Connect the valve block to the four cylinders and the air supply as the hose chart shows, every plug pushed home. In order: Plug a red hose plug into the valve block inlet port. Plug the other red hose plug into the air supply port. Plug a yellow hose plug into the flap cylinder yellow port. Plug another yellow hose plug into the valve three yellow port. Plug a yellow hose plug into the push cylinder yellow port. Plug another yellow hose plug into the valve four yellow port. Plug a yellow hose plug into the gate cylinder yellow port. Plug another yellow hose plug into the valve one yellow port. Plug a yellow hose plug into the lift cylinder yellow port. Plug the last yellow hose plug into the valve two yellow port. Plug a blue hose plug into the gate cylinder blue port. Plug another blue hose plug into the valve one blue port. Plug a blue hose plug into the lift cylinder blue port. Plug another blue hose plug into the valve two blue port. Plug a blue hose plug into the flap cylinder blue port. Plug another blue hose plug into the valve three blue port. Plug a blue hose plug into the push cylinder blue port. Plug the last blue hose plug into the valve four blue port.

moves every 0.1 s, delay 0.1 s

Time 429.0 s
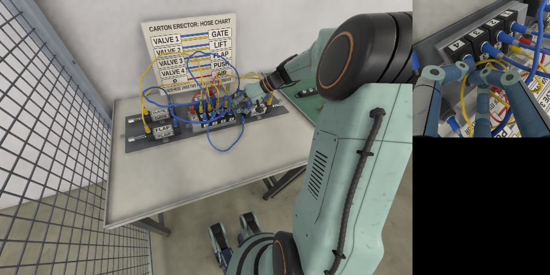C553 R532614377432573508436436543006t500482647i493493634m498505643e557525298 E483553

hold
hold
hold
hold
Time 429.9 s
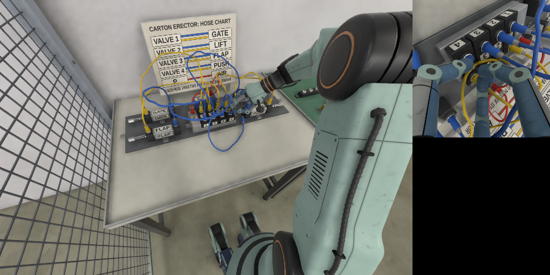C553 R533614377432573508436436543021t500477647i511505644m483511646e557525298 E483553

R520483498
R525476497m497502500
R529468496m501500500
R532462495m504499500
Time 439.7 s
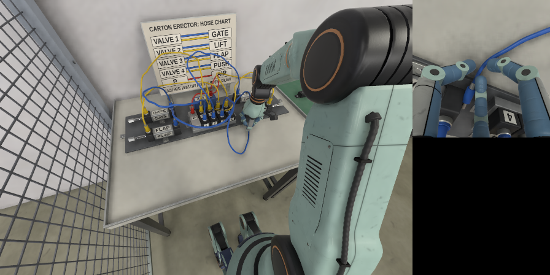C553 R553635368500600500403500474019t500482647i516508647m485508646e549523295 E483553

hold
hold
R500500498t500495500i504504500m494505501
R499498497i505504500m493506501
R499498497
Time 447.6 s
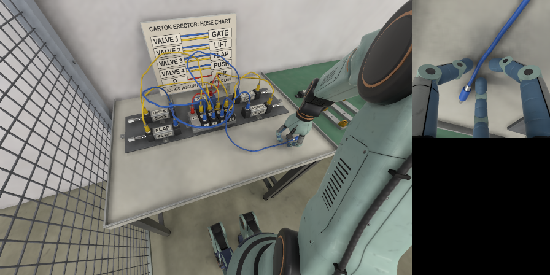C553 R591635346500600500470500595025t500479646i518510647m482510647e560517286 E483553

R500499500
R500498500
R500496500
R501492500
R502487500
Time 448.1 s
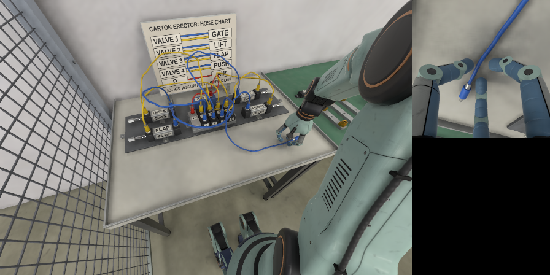C553 R591634346500600500470500595025t500480646i518510647m482510647e560517285 E483553

R504482501
R504479502
R504480502
R504484501
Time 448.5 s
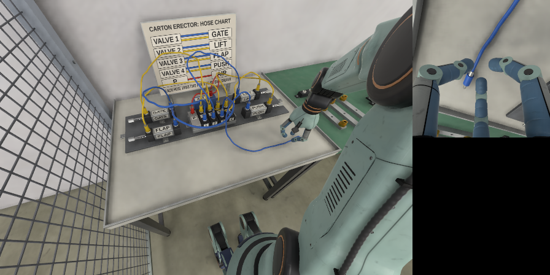C553 R592626347500600500470500595025t500480646i518510647m482510647e559516282 E483553

R503491500
R501497500
hold
hold
R500500501499495497500t500505500i496498500m505497500
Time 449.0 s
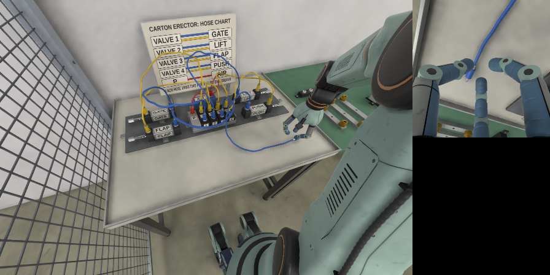C553 R593623347500600500470500595025t500480646i518510647m482510647e559515280 E483553

R500499501498490494500
R500499501496485490500t500502499i496498498m504498498
R500498500495481488500t500511495i485492492m514492492
R499498501495479487500t500504499i495497498m506497498
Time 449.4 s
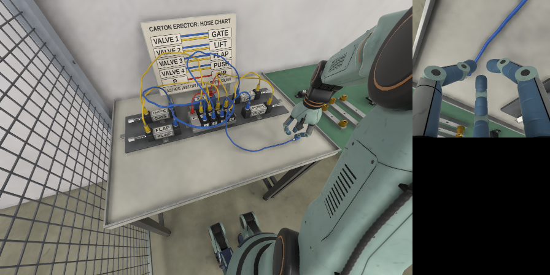C553 R593622347508600497457506590016t500484646i514508646m486508646e557515281 E483553

R499498501495478486500t500508497i490494495m510494495
R500498501494477486500t500495503i506504504m493504504
R500498500494478486500i506504504
R500498500493477486500
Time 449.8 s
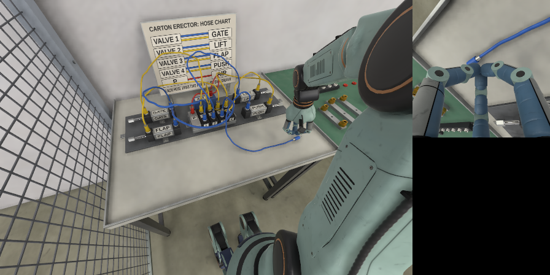C553 R594621347529596496433524570002t500490644i507504643m493504643e554514280 E483553

R500498500493477487500t500498501
R500499500493477487500
R500499500493477487500
R500498500493478487500
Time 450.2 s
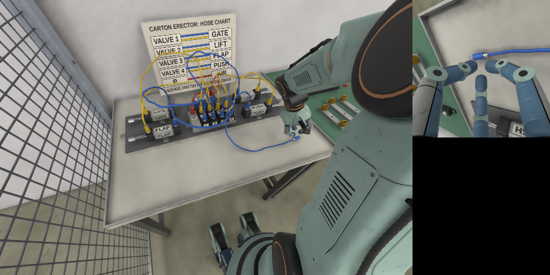C553 R595620347549587500420544540014t500485647i513508647m487508647e551514278 E483553

R500498500493478487500
R501499500493478487500
R501499499492477487500
R502501499493479489500
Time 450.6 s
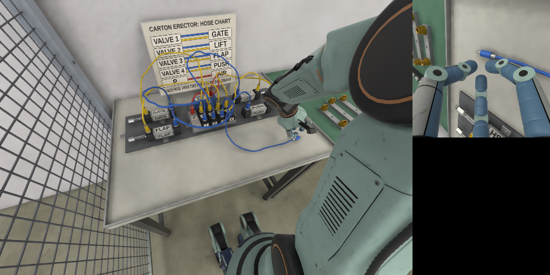C553 R596619348564576512424564503014t500485647i513508647m486508647e549513276 E483553

R503505500494482490500
R505513501496488493500
R507520502497493496500
R508520502
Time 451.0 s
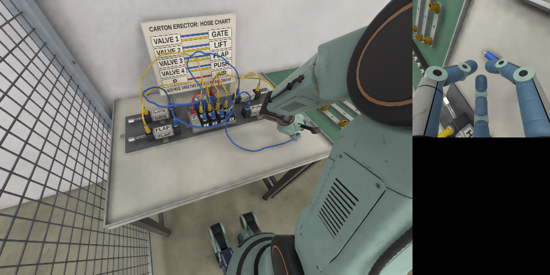C553 R597622348569569521434572482014t500485647i513508647m486508647e549513277 E483553

R506516502
R503509501
hold
hold
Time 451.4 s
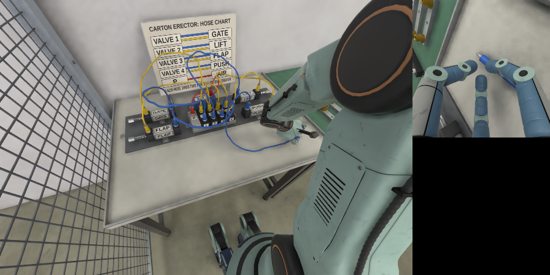C553 R599628349570568522435573479014t500485647i513508647m486508647e550516283 E483553

hold
hold
R502504500500496500500
R504508500500493500500
R504510500500492500500
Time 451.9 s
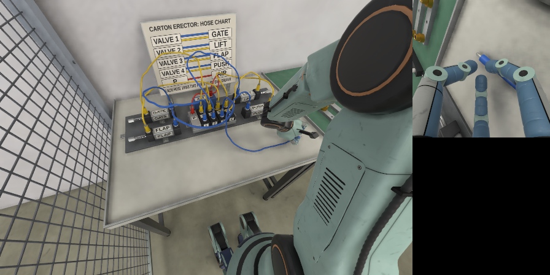C553 R600629349569568524436573478014t500485647i513508647m486508647e550516283 E483553

R503510500500493500500
R501509500
R500508500
R500507500
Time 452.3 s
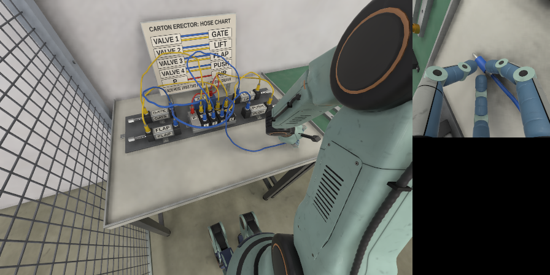C553 R601633349567568530438573472014t500485647i513508647m486508647e551517285 E483553

R500506500
hold
hold
hold
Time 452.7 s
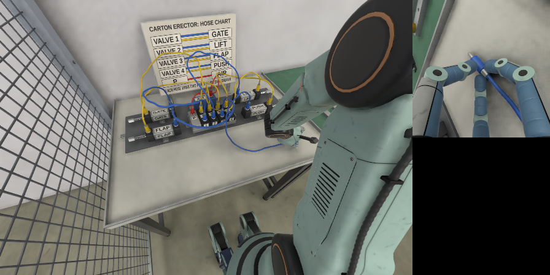C553 R601635349567568530438573472013t500485647i513506646m487506646e551518287 E483553

Rt500498500i484493492m515493493
hold
hold
R500500500i488498495m512498495
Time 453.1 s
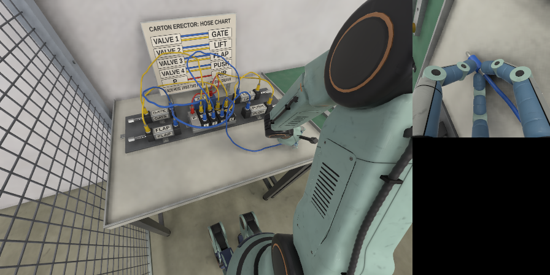C553 R601636349567568530438573472009t500483647i509502645m490502645e551518287 E483553

hold
hold
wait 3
R500495500
R500490500
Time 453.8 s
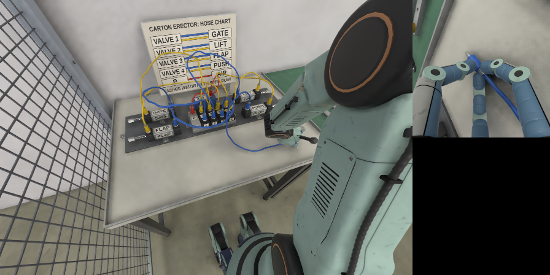C553 R601636349567568530438573472009t500483647i509502645m490502645e551518287 E483553

R498484501501500502500
R496478502503502504500
R492473503506504509500
R488471504509506513500
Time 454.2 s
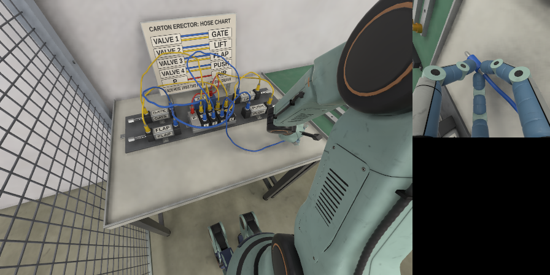C553 R600629350565569531435572474009t500483647i509502645m490502645e550515280 E483553

R484469505511507517500
R482468506513508520500
R481468507513509521500
R481469508513509521500
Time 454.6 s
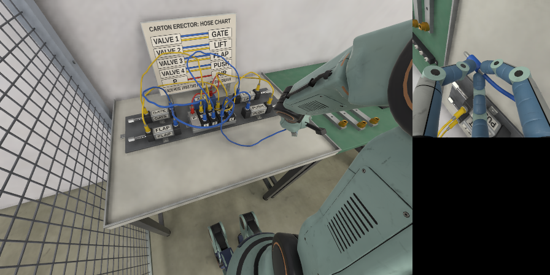C553 R593616352551578537418557492009t500483647i509502645m490502645e549509265 E483553

R479473509512509522500
R476477509511510523500
R473485510508510523500
R469492512506510524500
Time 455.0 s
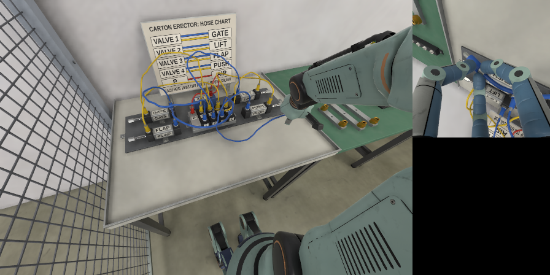C553 R583604356530584546405527513009t500483647i510502645m490502645e548507254 E483553

R466496513506511524500
R465498513505511524500
R465499512504510525500
R465500513503510525500
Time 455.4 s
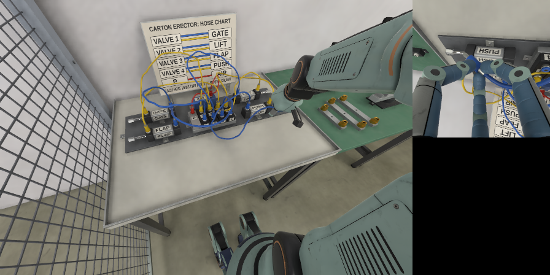C553 R569601361509586550405492530009t500483647i510502645m490502645e548507254 E483553

R465500513501510525500
R465500513499510525500
R465500513498509526500
R465500513497509525500
